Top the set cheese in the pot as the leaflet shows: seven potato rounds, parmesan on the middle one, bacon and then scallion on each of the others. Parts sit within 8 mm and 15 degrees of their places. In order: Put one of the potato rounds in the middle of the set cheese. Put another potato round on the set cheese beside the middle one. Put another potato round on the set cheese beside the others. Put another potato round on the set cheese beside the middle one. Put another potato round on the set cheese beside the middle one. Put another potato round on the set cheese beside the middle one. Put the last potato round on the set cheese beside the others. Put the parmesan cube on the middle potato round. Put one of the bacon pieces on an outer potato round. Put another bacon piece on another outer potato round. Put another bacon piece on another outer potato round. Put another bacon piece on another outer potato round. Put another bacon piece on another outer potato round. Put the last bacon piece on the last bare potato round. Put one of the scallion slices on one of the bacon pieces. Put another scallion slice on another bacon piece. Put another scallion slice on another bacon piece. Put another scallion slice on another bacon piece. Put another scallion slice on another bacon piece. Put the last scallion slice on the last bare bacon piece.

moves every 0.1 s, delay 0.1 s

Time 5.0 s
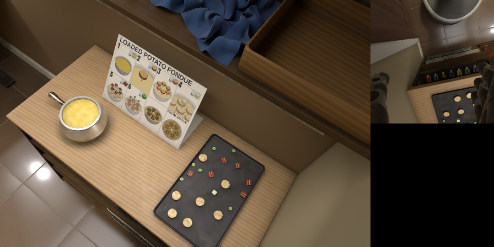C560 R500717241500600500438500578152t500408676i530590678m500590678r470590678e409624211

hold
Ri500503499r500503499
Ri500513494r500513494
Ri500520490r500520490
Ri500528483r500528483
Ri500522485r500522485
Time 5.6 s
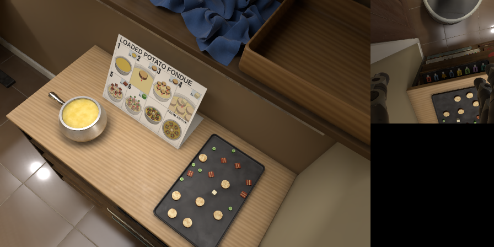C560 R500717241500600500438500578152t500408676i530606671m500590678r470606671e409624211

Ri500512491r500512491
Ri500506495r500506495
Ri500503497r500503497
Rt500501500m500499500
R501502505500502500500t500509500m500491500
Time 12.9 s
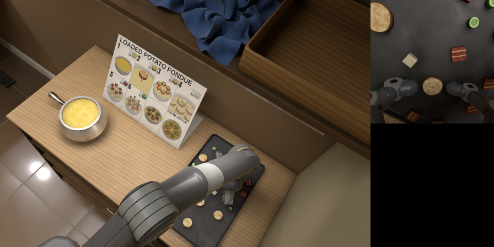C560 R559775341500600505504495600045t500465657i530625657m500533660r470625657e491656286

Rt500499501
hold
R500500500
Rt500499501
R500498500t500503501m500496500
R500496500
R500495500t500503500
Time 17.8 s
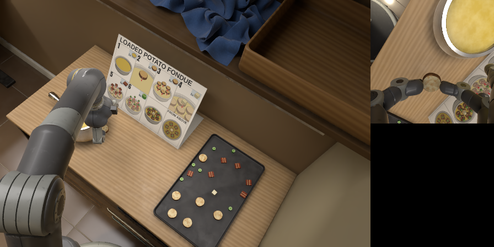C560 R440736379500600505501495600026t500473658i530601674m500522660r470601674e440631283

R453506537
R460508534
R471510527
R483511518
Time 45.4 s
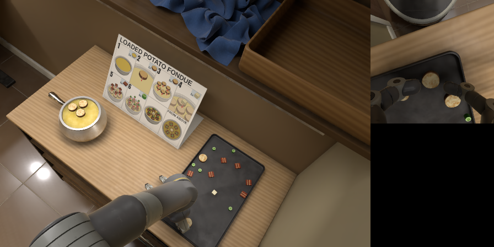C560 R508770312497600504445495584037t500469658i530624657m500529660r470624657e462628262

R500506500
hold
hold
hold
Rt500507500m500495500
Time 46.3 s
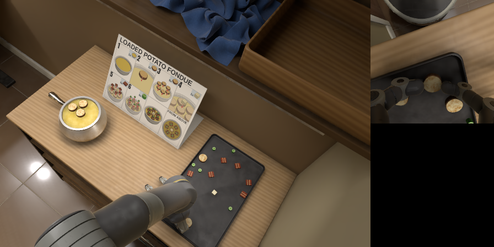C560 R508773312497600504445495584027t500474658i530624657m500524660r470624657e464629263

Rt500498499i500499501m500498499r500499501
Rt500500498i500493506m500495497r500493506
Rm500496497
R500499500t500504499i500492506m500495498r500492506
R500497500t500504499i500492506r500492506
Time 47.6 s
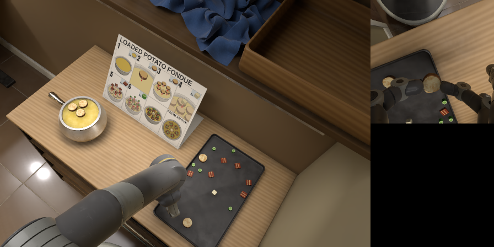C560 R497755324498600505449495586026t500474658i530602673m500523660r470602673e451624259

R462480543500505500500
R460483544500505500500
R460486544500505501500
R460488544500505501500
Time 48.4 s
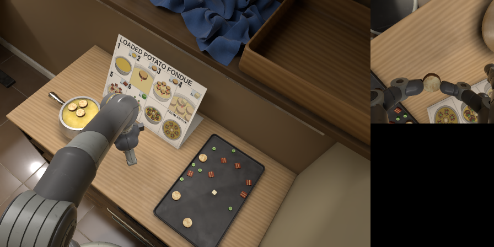C560 R463740363499600504464495593026t500474658i530600674m500523660r470600674e448628272

R458497545501505500500
R459499544501504501500
R459500545501504501500
R459503545501505500500
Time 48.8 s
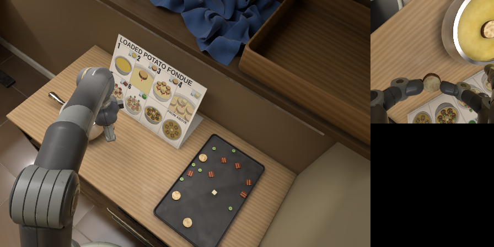C560 R444739383499600504471495596026t500474658i530600674m500523660r470600674e446634288

R462506541501505500500
R467509536501505500500
R476511527501504500500
R486512516501503500500
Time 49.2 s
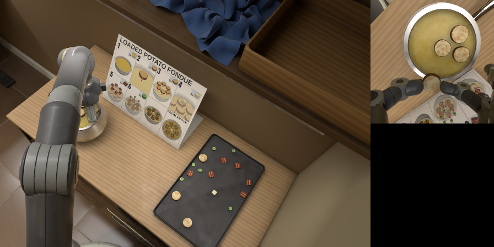C560 R428741402499600504479496598026t500474658i530600674m500523660r470600674e440645304

R494509507
R499504502
hold
hold
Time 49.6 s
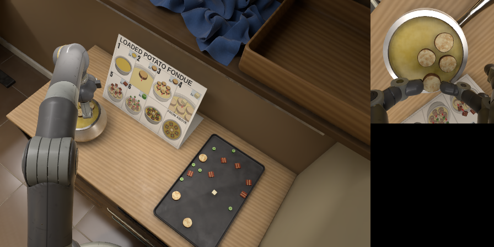C560 R424745406500600504482495598026t500474658i530600674m500523660r470600674e438649309

R500499500
R500502500
R501508500
R501511499
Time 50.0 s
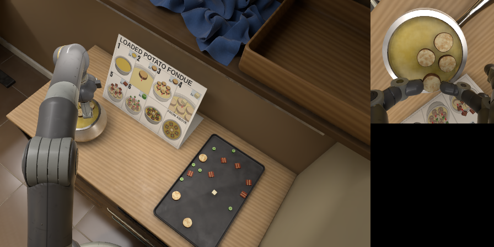C560 R424745406499600505482495598026t500474658i530600674m500523660r470600674e438649309

R501511499
R500509500
R500506500
R500503500
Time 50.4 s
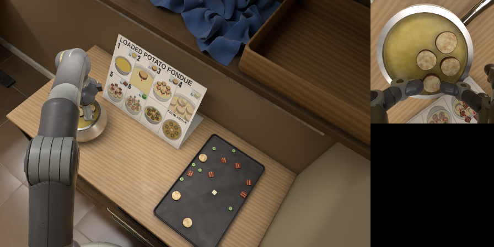C560 R424750406499600505482495598026t500474658i530600674m500523660r470600674e439650310

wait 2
Rt500502499m500498499
Rt500500501m500499500
Rt500498500m500502500
Rt500497500m500503500
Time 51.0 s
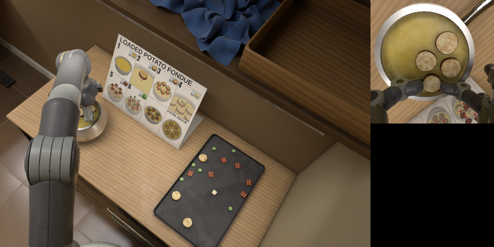C560 R424751406499600505482495598026t500474658i530600674m500523660r470600674e439651310

hold
Ri500510494m500502500r500510494
Ri500516490r500516490
Ri500519488m500501500r500516490
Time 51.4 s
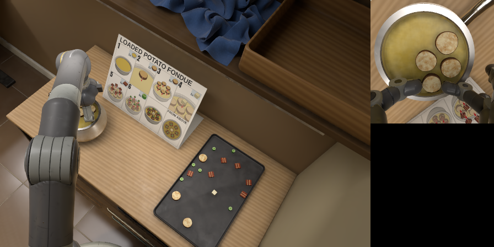C560 R424751406499600505482495598032t500471658i530605671m500526660r470605671e439651310

R501495499i500514490r500515489
R503486497i500509493r500510492
R509479490500503500500
R519475480500508500500i500505496r500503497
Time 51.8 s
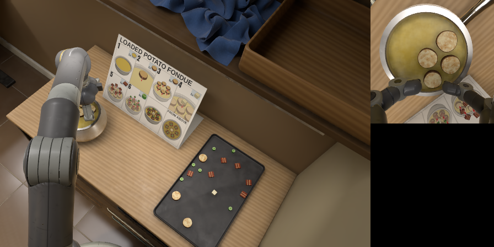C560 R425747405499600505482495598033t500471658i530621660m500526660r470622659e439649309

R530477470500513500500t500501500i500502498r500502498
R538483462500517500500
R542492458499519501500i500502498
R543498457499520501500
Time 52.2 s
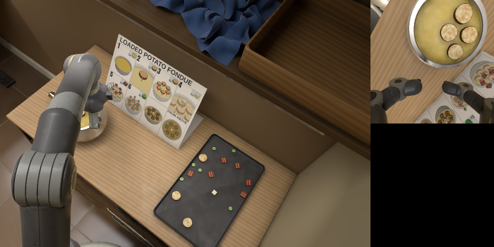C560 R439739391501600506504494600032t500471658i530622660m500527660r470624657e442639296

R543501457499520500500
R543503457499519499500
R543506457499519500500
R543507457499520500500
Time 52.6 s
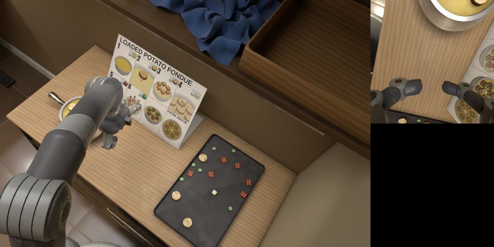C560 R455739374502600506530494595032t500472658i530622659m500527660r470624657e444630280

R543508457499520500500
R542509457499519500500
R542511457499519500500
R542512458499519499500
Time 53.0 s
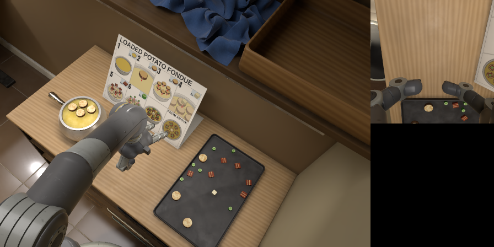C560 R474743354502600505558495581032t500472658i530622659m500527660r470624657e444626269

R542512458500520499500
R541513458500520500500
R541514458499519500500
R542516458499519500500
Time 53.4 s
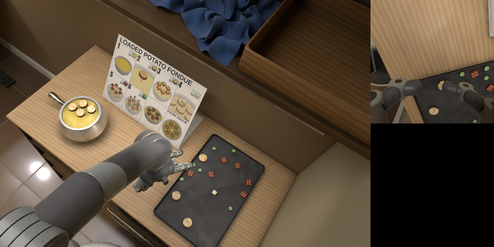C560 R495749333504600504582495557032t500472658i530622659m500527660r470624657e446625263

R542517459499519499500
R541518459500520499500
R537519463500520499500
R532520467499519500500
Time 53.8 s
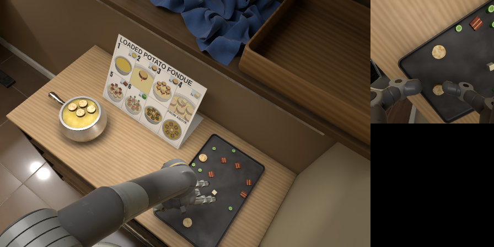C560 R511756317505600502594495533032t500472658i530622659m500527660r470624657e451625262

R524518476499517500500
R515515486500513499500
R507510493500508499500
hold
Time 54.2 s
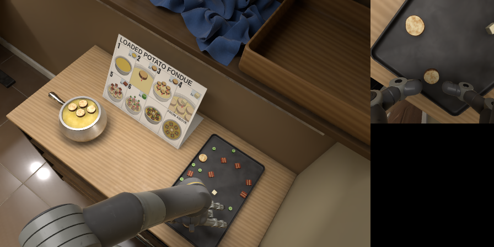C560 R522764305504600501600496508032t500472658i530622659m500527660r470625657e458628265

hold
hold
hold
R500507500t500497500m500503500
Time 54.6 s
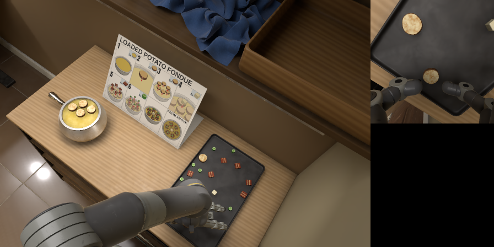C560 R522765305505600500600495505032t500472658i530622659m500527660r470624657e459628266

R500513500
R500515500m500502500
R499513500
R500509500
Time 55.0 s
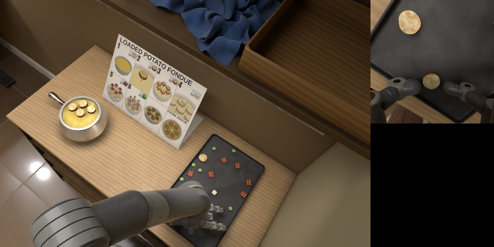C560 R522770305505600500600495505037t500469658i530622659m500529660r470625657e461629268

R500506500
hold
hold
hold
R500500500t500506500m500495500
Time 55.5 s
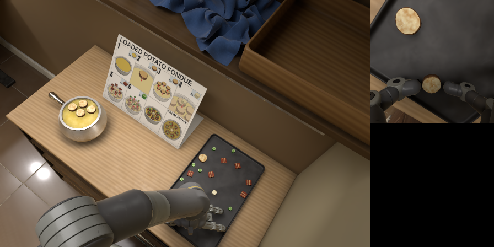C560 R522773305505600500600495505037t500469658i530622659m500529660r470625657e462630269

hold
Rm500495500
Rt500503500m500495500
Rt500502500m500495500
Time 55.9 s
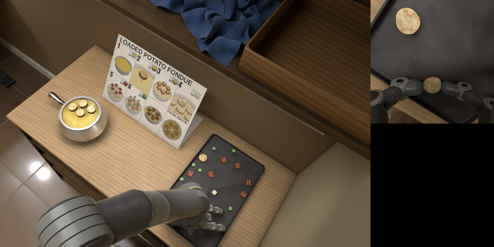C560 R522773305505600500600495505027t500474658i530622659m500524660r470625657e462630269

Rt500499499i500502498m500497498r500499501
Rt500500498i500498502m500495497r500493506
Ri500494505
R500499500t500504499i500493506m500495499r500492506
R500497500t500504499i500493505r500492506
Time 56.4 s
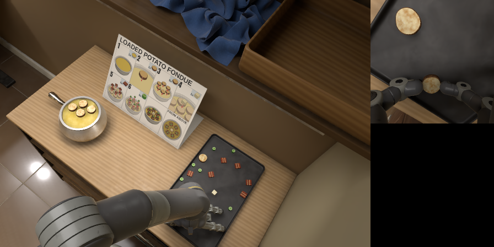C560 R522773305505600500600495505027t500472657i530619662m500523660r470620661e462630269

R499492501i500496503r500492506
R497485503i500497502m500495498r500492505
R492478507500499500500i500495503r500492505
R484471514500498500500i500496502r500493504
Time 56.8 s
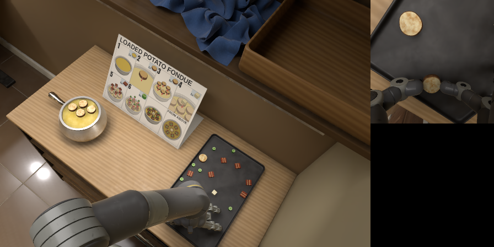C560 R522770305505600500600495506026t500473658i530613667m500523661r470612667e460629268

R475467522500496500500i500496502r500492504
R468468529500494500500i500495503
R463472534499494500500i500494503
R460477536499494500500
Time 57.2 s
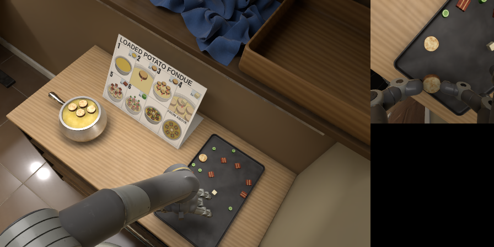C560 R513757313506600501599494510026t500473658i530607670m500523661r470602672e450625262

R458481537500493501500i500496502
R457483538500493501500
R457486538500493501500
R457488538500494501500
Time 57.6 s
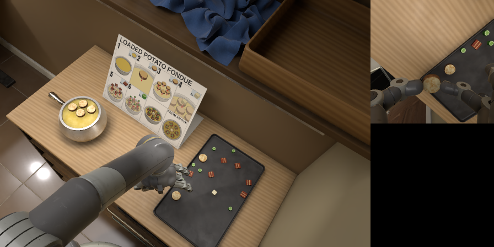C560 R495747329506600501598494520026t500473658i530601673m500523661r470600673e444624261

R457489539500494500500
R457491539500493500500
R456493539500493501500
R456494539501494501500
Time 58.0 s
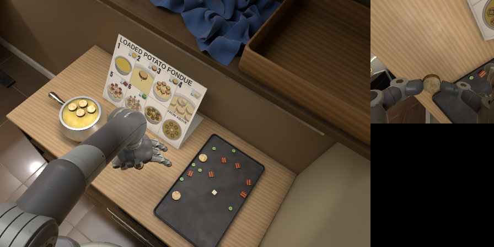C560 R474741349506600501595494531026t500473658i530601674m500523661r470600673e441625266

R456495539501494501500
R456496539500493500500
R457498540500493500500
R456500540501493500500
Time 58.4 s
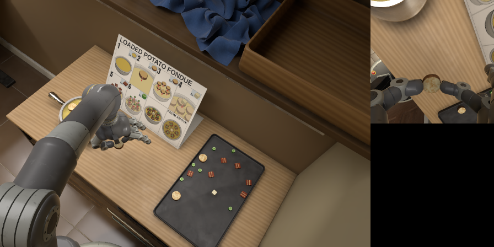C560 R454739367505600501591495540026t500473658i530601674m500523661r470600673e440628277

R456501539501493501500
R456503539501494501500
R460507536501494500500
R465509530501493500500
